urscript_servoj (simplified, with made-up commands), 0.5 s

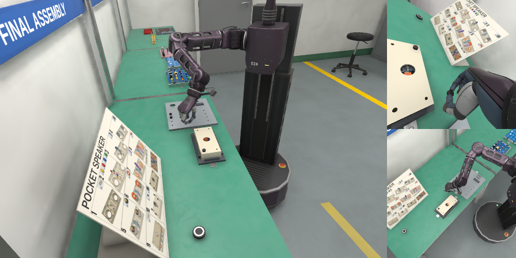R joints 97 46 -115 107 49 -65 90, 551 -181 70, 1 0 -100, 97 -24 1, 4, tips 14 26 90, 15 49 91, 5 36 58, -8 35 51, -18 34 46. Torso joints 619. Base. Camera 1288 281 624, -71 -42 -56, -48 87 -5
servoj([1.6968, 0.7962, -1.9997, 1.8601, 0.8525, -1.1314, 1.5753])
rq_move(242)
set_thumb([0.014, 0.026, 0.090])
set_index([0.015, 0.049, 0.091])
set_middle([0.005, 0.036, 0.058])
set_ring([-0.008, 0.035, 0.051])
set_little([-0.018, 0.034, 0.046])
set_torso([0.619])
set_base([0.000, 0.000, 0.0000])

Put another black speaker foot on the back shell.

servoj([1.6335, 0.4190, -1.9242, 1.5295, 0.9513, -1.1582, 1.5651])
rq_move(251)
set_thumb([0.014, 0.027, 0.090])
set_index([0.015, 0.047, 0.090])
set_middle([0.005, 0.036, 0.057])
set_ring([-0.008, 0.035, 0.052])
set_little([-0.018, 0.033, 0.046])
set_base([0.000, 0.000, 0.0003])
